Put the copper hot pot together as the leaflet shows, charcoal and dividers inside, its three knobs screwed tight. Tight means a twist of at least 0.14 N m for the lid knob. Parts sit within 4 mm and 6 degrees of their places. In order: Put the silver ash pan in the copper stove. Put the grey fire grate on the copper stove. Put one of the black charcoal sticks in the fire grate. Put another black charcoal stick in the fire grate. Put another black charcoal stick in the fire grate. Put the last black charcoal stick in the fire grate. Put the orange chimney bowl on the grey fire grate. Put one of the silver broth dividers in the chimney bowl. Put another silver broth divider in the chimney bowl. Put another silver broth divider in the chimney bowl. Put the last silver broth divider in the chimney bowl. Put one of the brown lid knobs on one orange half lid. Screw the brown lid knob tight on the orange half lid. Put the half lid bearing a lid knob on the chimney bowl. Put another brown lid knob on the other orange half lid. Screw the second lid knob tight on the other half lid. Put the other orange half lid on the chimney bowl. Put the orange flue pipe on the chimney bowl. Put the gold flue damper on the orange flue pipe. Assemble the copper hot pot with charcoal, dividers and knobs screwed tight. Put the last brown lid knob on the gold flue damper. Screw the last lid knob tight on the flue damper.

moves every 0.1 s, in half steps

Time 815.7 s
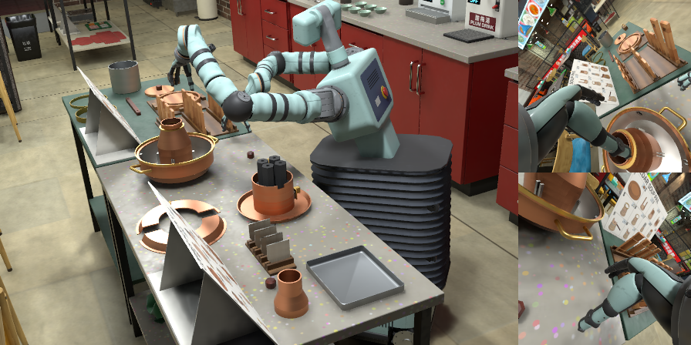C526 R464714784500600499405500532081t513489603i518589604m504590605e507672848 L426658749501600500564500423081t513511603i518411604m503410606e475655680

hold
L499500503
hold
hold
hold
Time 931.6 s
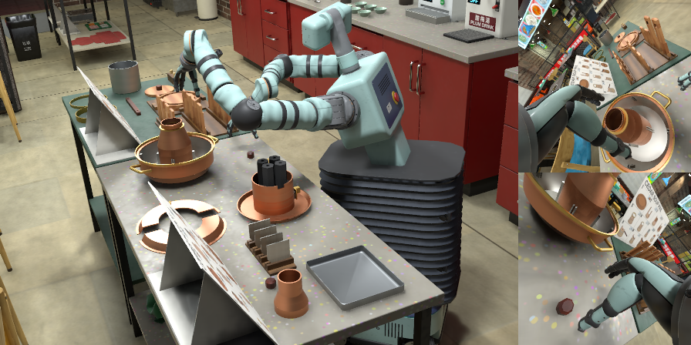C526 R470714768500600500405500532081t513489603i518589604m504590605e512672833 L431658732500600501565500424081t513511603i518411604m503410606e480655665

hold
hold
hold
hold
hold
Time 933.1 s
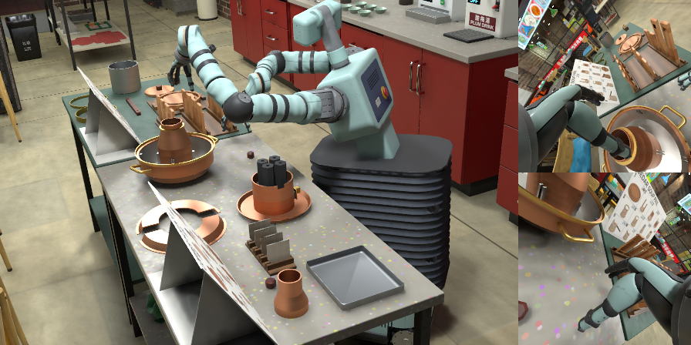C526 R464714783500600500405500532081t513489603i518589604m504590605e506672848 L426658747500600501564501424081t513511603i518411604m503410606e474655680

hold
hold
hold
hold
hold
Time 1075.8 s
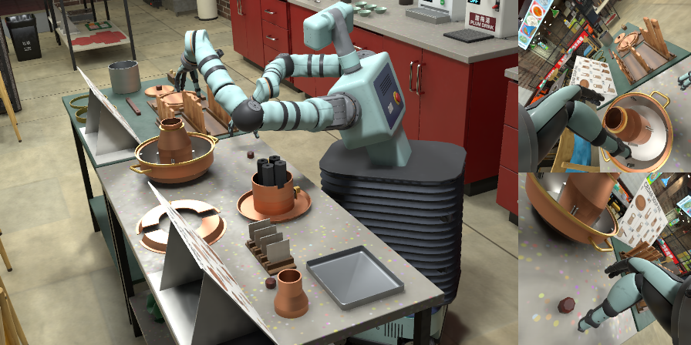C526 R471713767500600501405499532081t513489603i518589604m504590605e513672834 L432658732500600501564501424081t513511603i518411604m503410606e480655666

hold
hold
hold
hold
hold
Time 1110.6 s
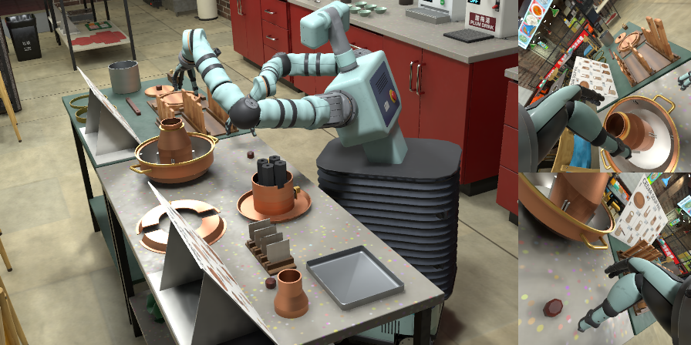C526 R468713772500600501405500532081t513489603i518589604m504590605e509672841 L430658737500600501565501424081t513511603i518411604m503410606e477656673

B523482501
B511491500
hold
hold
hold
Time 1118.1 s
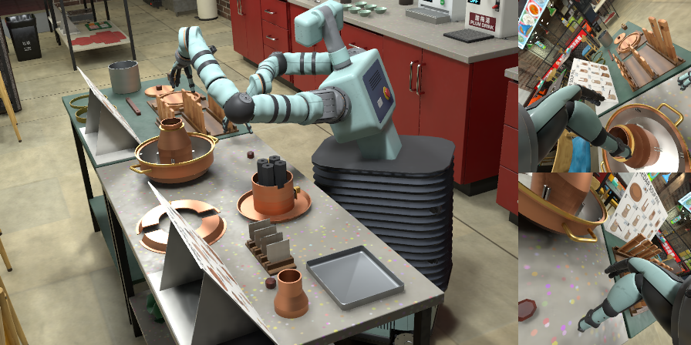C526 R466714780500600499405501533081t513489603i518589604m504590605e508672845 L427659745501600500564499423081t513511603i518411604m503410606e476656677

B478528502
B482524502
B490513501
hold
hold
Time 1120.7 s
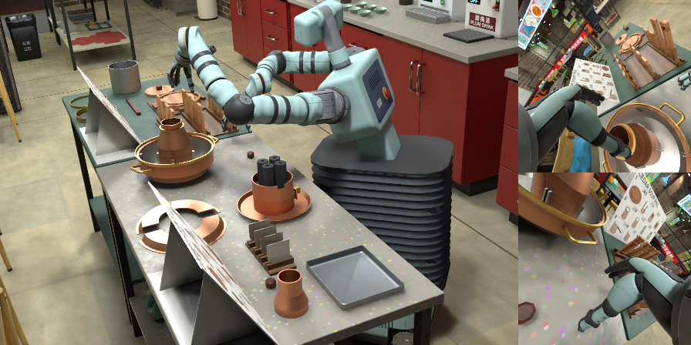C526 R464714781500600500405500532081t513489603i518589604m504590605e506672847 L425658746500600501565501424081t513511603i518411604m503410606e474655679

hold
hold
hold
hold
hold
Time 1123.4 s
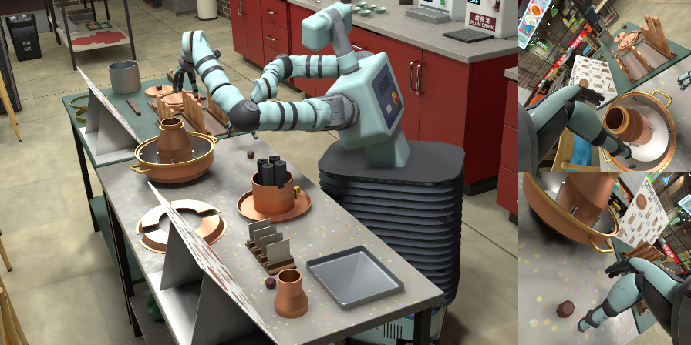C526 R469714769500600500405500533081t513489603i518589604m504590605e512673833 L430659733501600500564500423081t513511603i518411604m503410606e478656665

hold
hold
hold
hold
hold
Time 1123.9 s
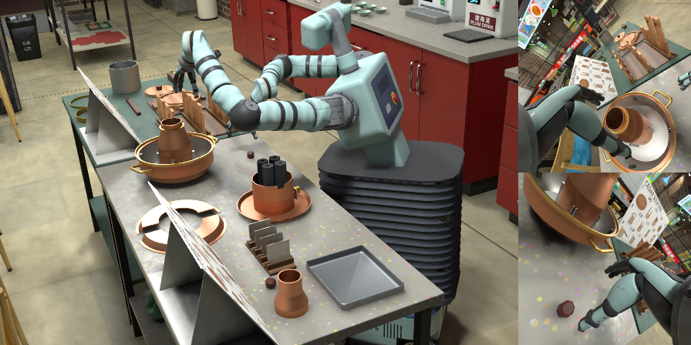C526 R469714768500600500405500533081t513489603i518589604m504590605e511672833 L430659732500600501564500423081t513511603i518411604m503410606e479655664

hold
hold
hold
hold
hold
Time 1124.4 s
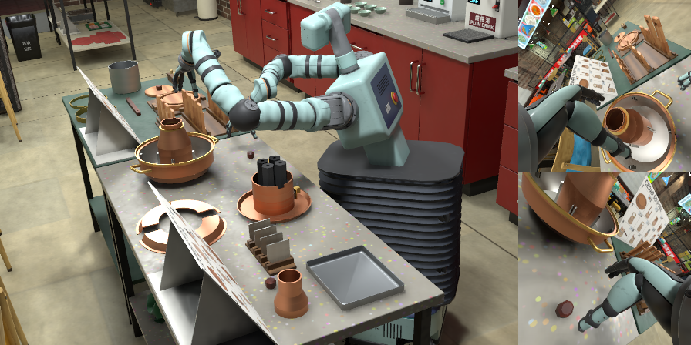C526 R469714768500600500405500533081t513489603i518589604m504590605e511672833 L430659733501600501564500423081t513511603i518411604m503410606e479655665

B502498500
B510491501
B520481501
B526476501
B524478501
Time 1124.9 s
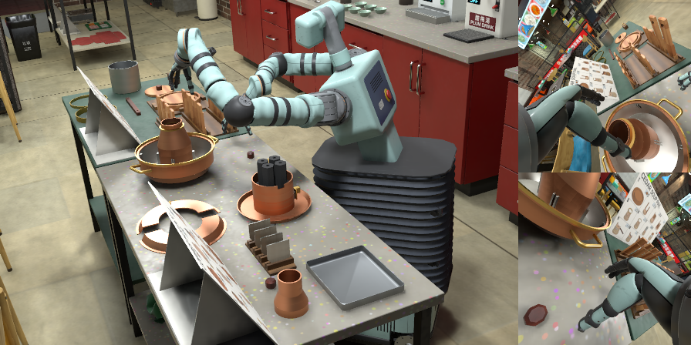C526 R463714780500600499405500532081t513489603i518589604m504590605e507673842 L425659745501600500564500424081t513511603i518411604m503410606e474656674

B516486501
hold
hold
hold
hold
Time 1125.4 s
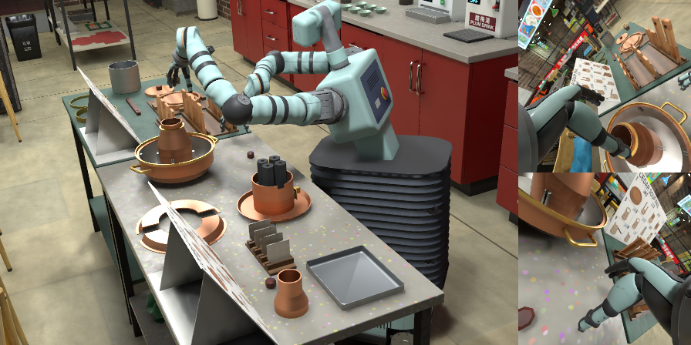C526 R463713780500600500405500532081t513489603i518589604m504590605e504672846 L424658745500600501565501424081t513511603i518411604m503410606e473655678

hold
hold
hold
hold
hold
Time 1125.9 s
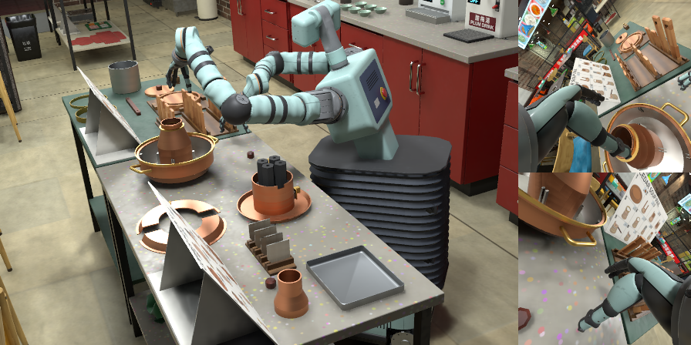C526 R462714781500600500405500532081t513489603i518589604m504590605e505672846 L424658746500600501565500424081t513511603i518411604m503410606e473655678

hold
hold
hold
hold
hold
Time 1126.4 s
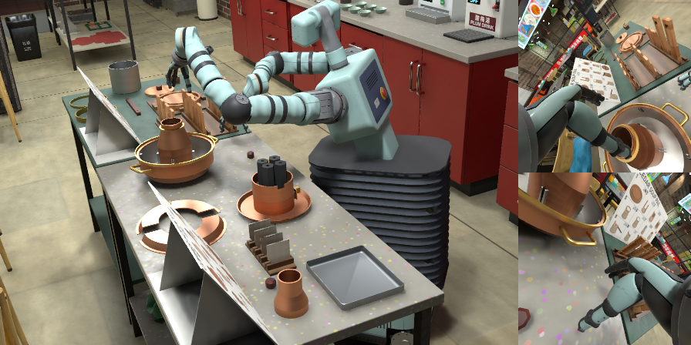C526 R462714782500600500405500532081t513489603i518589604m504590605e505672846 L423659746501600501565500424081t513511603i518411604m503410606e473656678

hold
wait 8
B499501500
B491507500
B480516500
B473521501
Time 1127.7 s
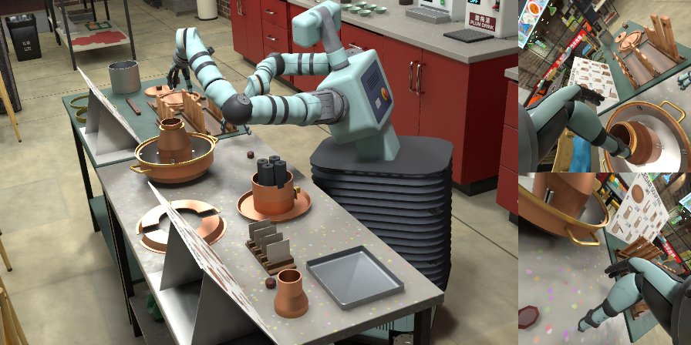C526 R464715778501600499405501532081t513489603i518589604m504590605e507672841 L425659743501600500565499424081t513511603i518411604m503410606e476656673

B474521501
B483514500
hold
hold
hold
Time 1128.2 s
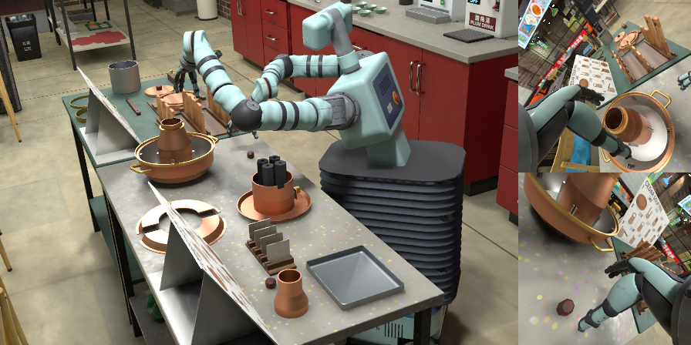C526 R469714769500600500405500532081t513489603i518589604m504590605e512673834 L430659734501600500565500424081t513511603i518411604m503410606e479656666

hold
hold
hold
hold
hold
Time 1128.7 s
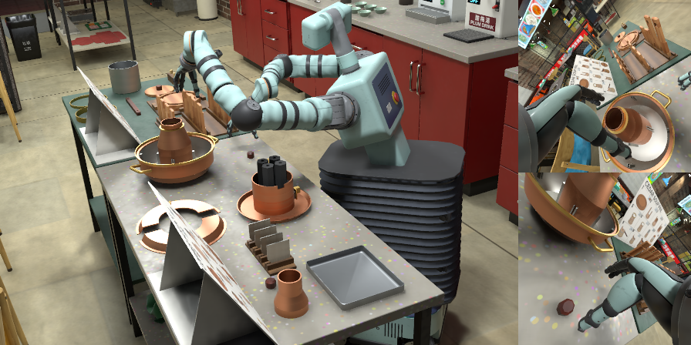C526 R470714768500600500405500532081t513489603i518589604m504590605e512672833 L431659732500600501565500424081t513511603i518411604m503410606e480656665

hold
hold
hold
hold
B501499500
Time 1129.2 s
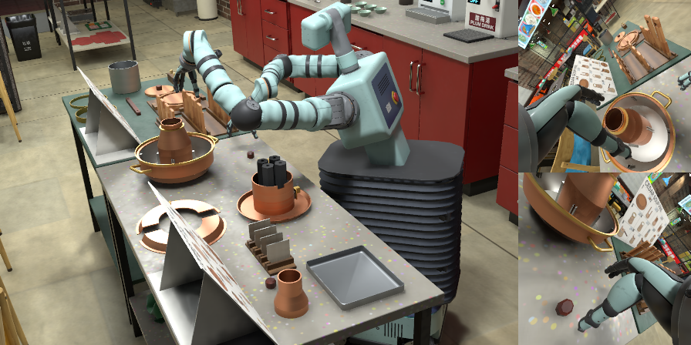C526 R469714768500600500405500532081t513489603i518589604m504590605e512672833 L431659733500600501565500424081t513511603i518411604m503410606e480655665

B507493500
B516484500
B523476500
B523476499
B516483499
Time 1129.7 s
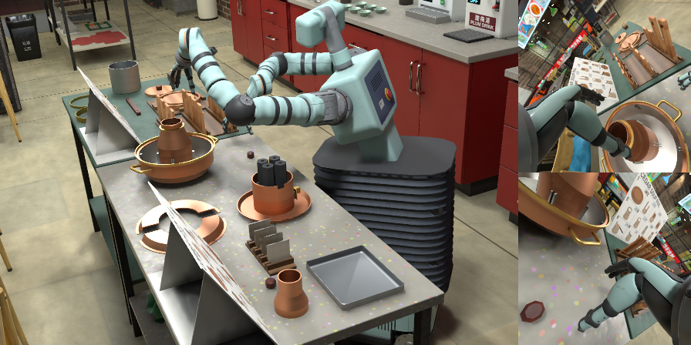C526 R464715781500600499405501532081t513489603i518589604m504590605e507673845 L425659746501600500565499424081t513511603i518411604m503410606e475656677

hold
L511492481
hold
hold
hold
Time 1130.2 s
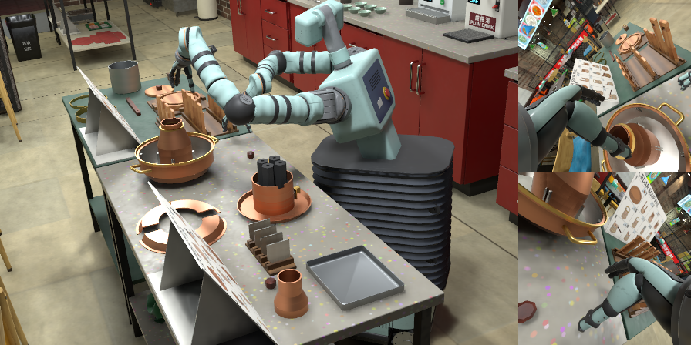C526 R465714781500600500405500532081t513489603i518589604m504590605e506672847 L426658746500600501565500424081t513511603i518411604m503410606e475656679

hold
hold
hold
hold
hold
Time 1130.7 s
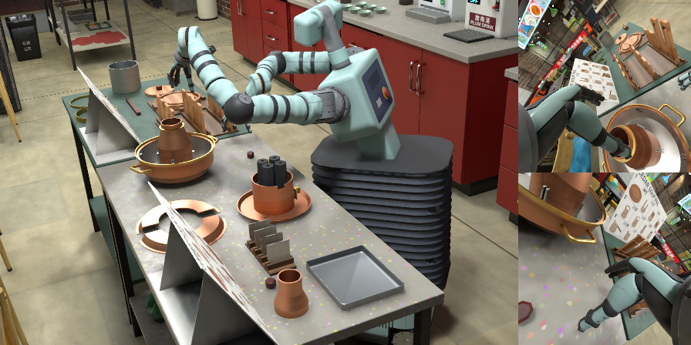C526 R464714782500600500405500532081t513489603i518589604m504590605e506672847 L425659747500600501565500424081t513511603i518411604m503410606e475656679

hold
hold
hold
hold
hold
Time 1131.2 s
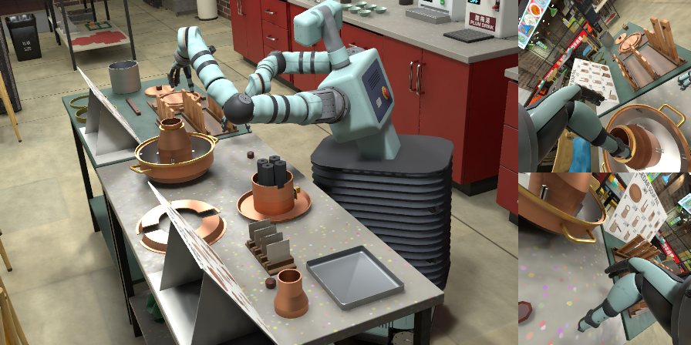C526 R464714782500600500405500532081t513489603i518589604m504590605e506672847 L425659747501600501565500424081t513511603i518411604m503410606e474656679

hold
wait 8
B496504500
B488513499
B479521498
B476524499
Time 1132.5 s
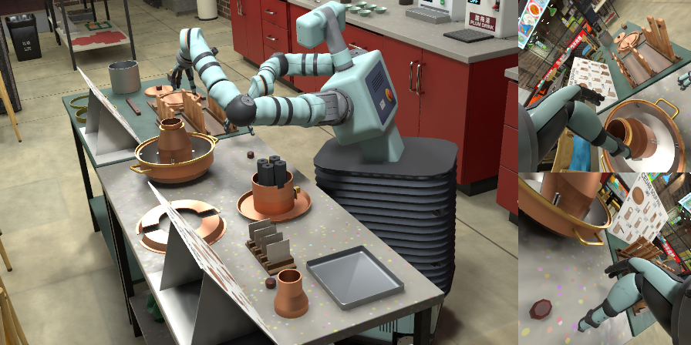C526 R468714774500600500405500532081t513489603i518589604m504590605e509672840 L429659739501600500564500423081t513511603i518411604m503410606e477655672

B481520499
B491510500
hold
hold
hold
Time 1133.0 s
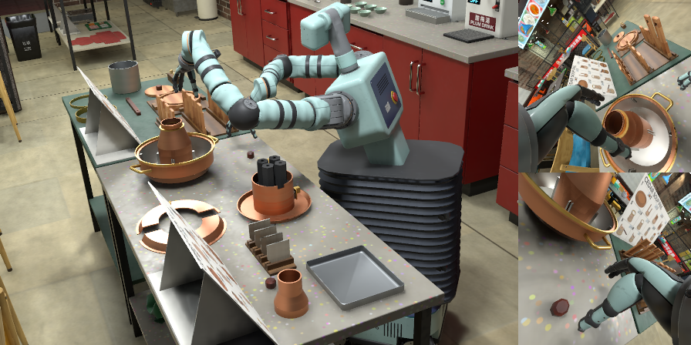C526 R469715771500600499405501533081t513489603i518589604m504590605e512673834 L430659736501600500564499423081t513511603i518411604m503410606e479656667

hold
hold
hold
hold
hold
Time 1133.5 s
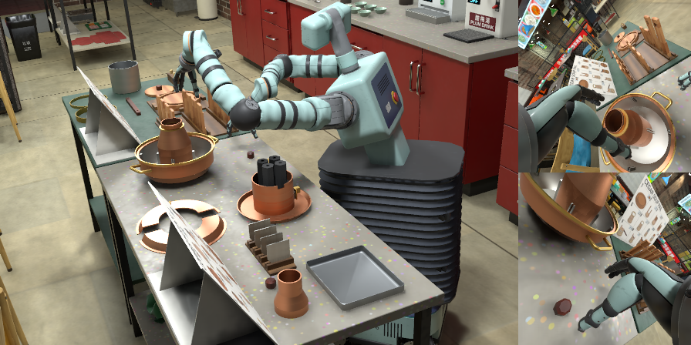C526 R469714769500600500405500532081t513489603i518589604m504590605e512672834 L430659734501600500564500423081t513511603i518411604m503410606e479656666

hold
hold
hold
hold
B501498500
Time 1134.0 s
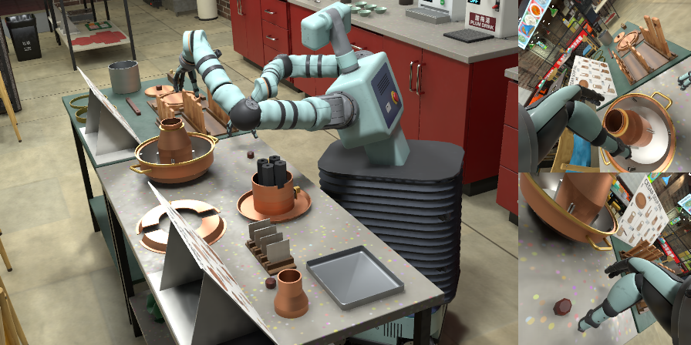C526 R469714769500600500405500532081t513489603i518589604m504590605e512672834 L430659734501600501564500423081t513511603i518411604m503410606e479656666

B508491500
B518481501
B523475501
B522476500
B514485500
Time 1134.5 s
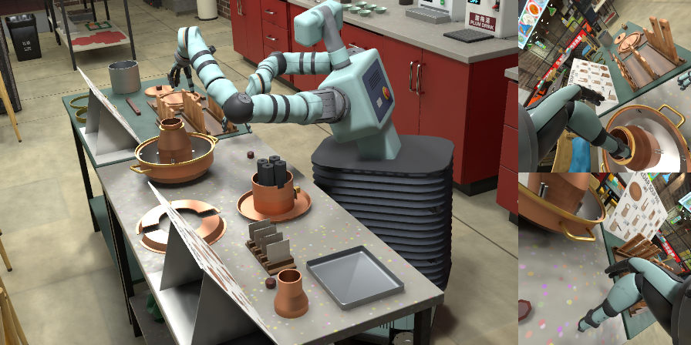C526 R464715784500600499405501532081t513489603i518589604m504590605e508673847 L425659750501600500564499423081t513511603i518411604m503410606e475656679

hold
hold
hold
hold
hold
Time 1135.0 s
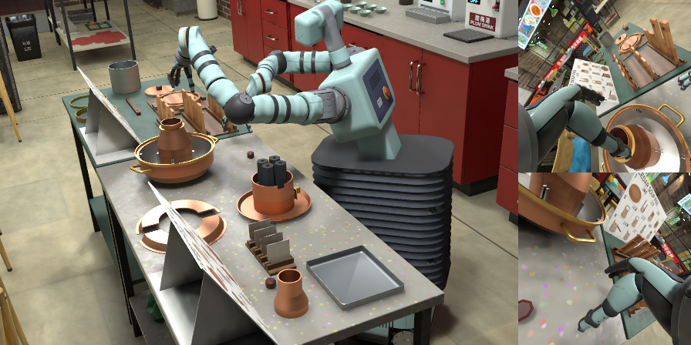C526 R464714783500600500405500532081t513489603i518589604m504590605e507672848 L426659747501600501564500424081t513511603i518411604m503410606e475656679

hold
hold
hold
hold
hold
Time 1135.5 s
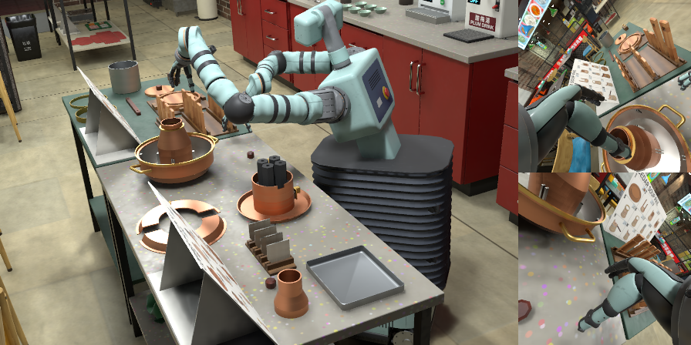C526 R464714783500600500405500532081t513489603i518589604m504590605e507672848 L426659748500600501564500424081t513511603i518411604m503410606e475656680

hold
hold
hold
hold
hold
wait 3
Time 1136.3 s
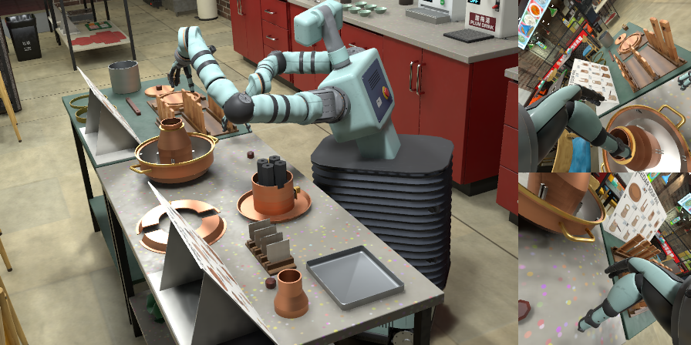C526 R464714783500600500405500532081t513489603i518589604m504590605e507672848 L425659748501600501564500424081t513511603i518411604m503410606e475656680

hold
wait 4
B497504500
B488513500
B480523500
B477526501
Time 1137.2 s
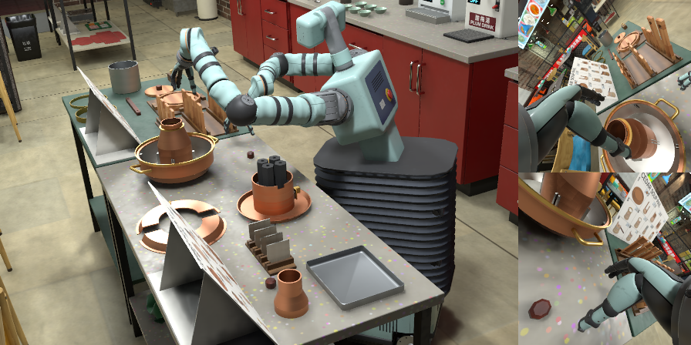C526 R467714777500600499405500532081t513489603i518589604m504590605e509672841 L428659742501600500564499424081t513511603i518411604m503410606e477655672

B482521501
B491510500
hold
hold
hold
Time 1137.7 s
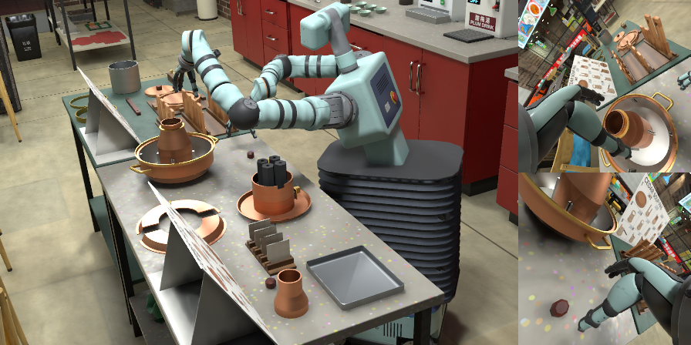C526 R469715771500600499405501532081t513489603i518589604m504590605e512673835 L430659736501600500564499424081t513511603i518411604m503410606e479656667

hold
hold
hold
hold
hold
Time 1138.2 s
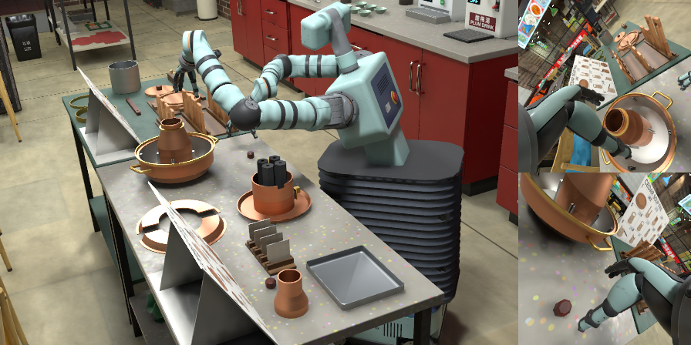C526 R469714769500600500405500532081t513489603i518589604m504590605e511672834 L430659734501600500565500424081t513511603i518411604m503410606e479656666

hold
hold
hold
hold
B505495500
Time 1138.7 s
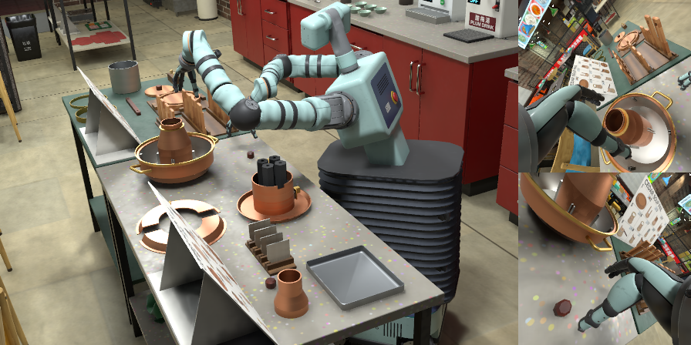C526 R469714769500600500405500532081t513489603i518589604m504590605e511672834 L430659734500600501564500424081t513511603i518411604m503410606e479656666

B514485500
B521476500
B521475500
B515483500
hold
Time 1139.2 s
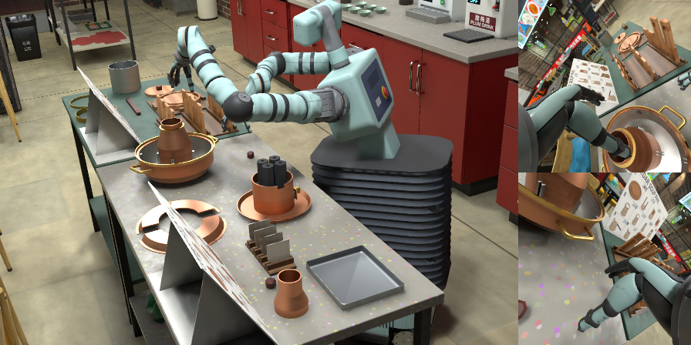C526 R464715784500600499405501532081t513489603i518589604m504590605e507672847 L425659750501600499564499424081t513511603i518411604m503410606e475656679

hold
hold
hold
hold
hold
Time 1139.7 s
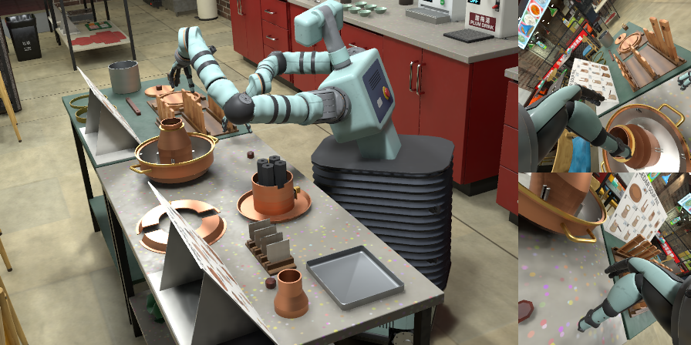C526 R464714782500600500405500532081t513489603i518589604m504590605e507672847 L425659747501600500564500424081t513511603i518411604m503410606e475656679

hold
hold
hold
hold
hold
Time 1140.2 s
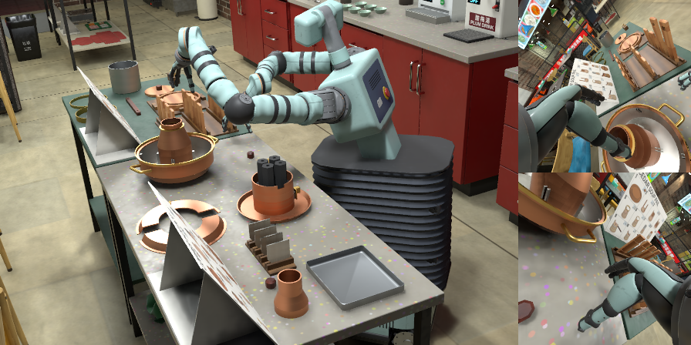C526 R465714782500600500405500532081t513489603i518589604m504590605e507672847 L426659747501600501565500424081t513511603i518411604m503410606e475656679

hold
hold
hold
hold
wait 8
B499501500
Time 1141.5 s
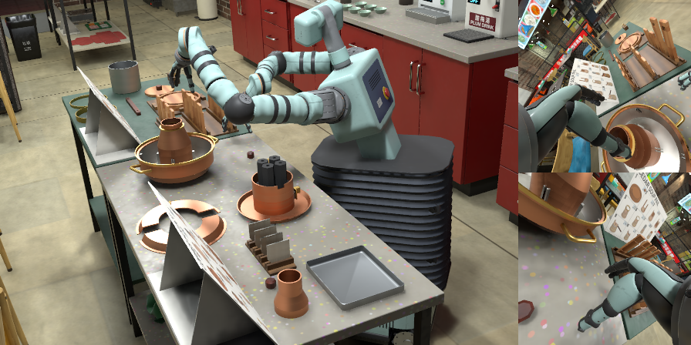C526 R465714782500600500405500532081t513489603i518589604m504590605e507672847 L426659747501600501565500424081t513511603i518411604m503410606e475656679

B492509499
B482519499
B476524499
B478522499
B487514499
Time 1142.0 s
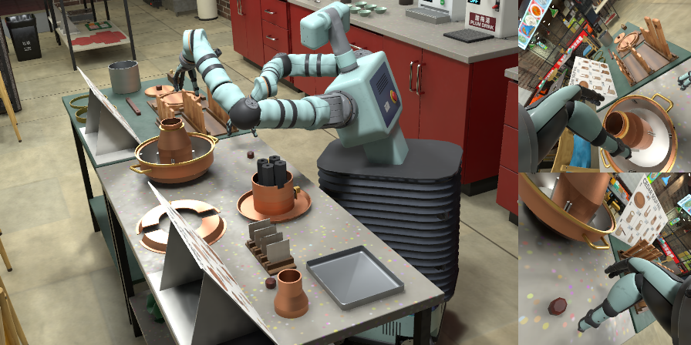C526 R469714771500600500405500532081t513489603i518589604m504590605e512672835 L430658736500600501564500423081t513511603i518411604m503410606e480655667

hold
hold
hold
hold
hold
